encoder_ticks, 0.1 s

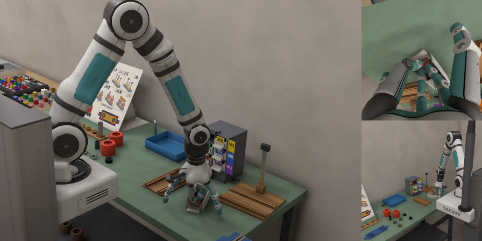R joints 26 23 130 8 24 -57, 433 -163 42, 7 3 -100, 91 41 8, 2, tips 0 -7 146, 89 -29 145, 6 7 147, -6 7 148, -89 -29 145. Torso joints 710. Base. Camera -561 -976 852, 69 62 -38, 68 -73 4
2340,2313,3525,2138,2323,1397,2,0,-7,146,89,-29,145,6,7,147,-6,7,148,-89,-29,145,710,0,0,2048

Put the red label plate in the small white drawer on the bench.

2340,2313,3526,2138,2322,1397,2,0,-8,146,89,-29,145,6,8,147,-6,8,147,-89,-29,145,710,0,0,2048
